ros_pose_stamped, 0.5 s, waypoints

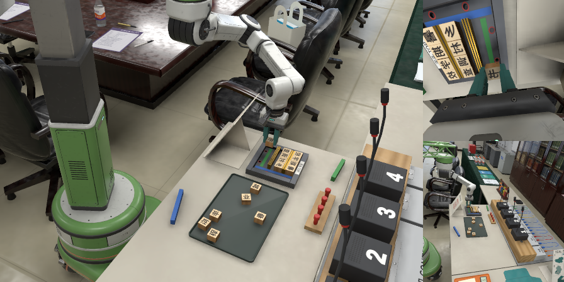R 638 -12 68, -1 0 -100, -92 40 1, 29. Base. Camera 429 -1313 1042, -1 80 -61, 100 3 3
pose: {position: {x: 0.6382, y: -0.0116, z: 0.0677}, orientation: {x: 0.548, y: -0.837, z: -0.002, w: 0.003}}
gripper: {position: 0.0289}
base: {forward: 0.0000, left: 0.0000, turn_left: 0.000}

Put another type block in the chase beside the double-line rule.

pose: {position: {x: 0.6375, y: -0.0117, z: 0.0408}, orientation: {x: 0.548, y: -0.837, z: -0.001, w: 0.003}}
gripper: {position: 0.0191}
